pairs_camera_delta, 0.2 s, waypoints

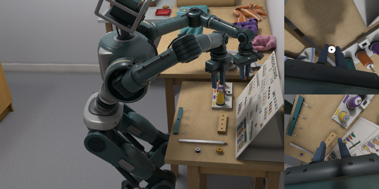R 328 -46 1679, 9 86 51, 81 -36 46, 34. L 499 -90 1900, 11 85 52, -90 31 -32, 19. Base. Camera 1021, -9 -85 -52

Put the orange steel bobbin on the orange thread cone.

R: position x=+0 y=+0 z=+0 | L: position x=-42 y=-15 z=-21 rotation rx=+0.0 ry=-0.2 rz=+0.3 grip=-6 | base forward=+0 left=+0 turn_left=+0.0
